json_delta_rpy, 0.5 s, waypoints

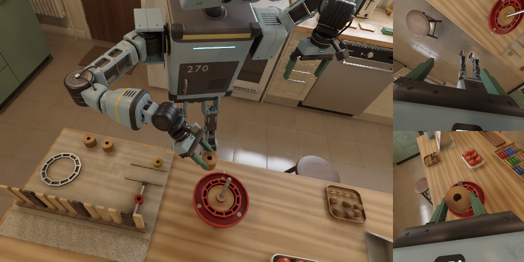R 524 -99 297, 45 63 -63, 81 -59 -1, 49. L 352 251 495, 0 0 -100, 0 -100 0, 110. Base. Camera 910 -281 986, -58 19 -79, 20 98 9

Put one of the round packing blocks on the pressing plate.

{"right": {"position": {"x": 55.1, "y": 65.2, "z": -12.2}, "rotation": {"roll": -0.4, "pitch": -0.1, "yaw": -0.4}, "grip": 0.38}, "left": {"position": {"x": 0.1, "y": 0.1, "z": -0.1}}, "base": {"forward": -0.1, "left": -0.1, "turn_left": 0.0}}
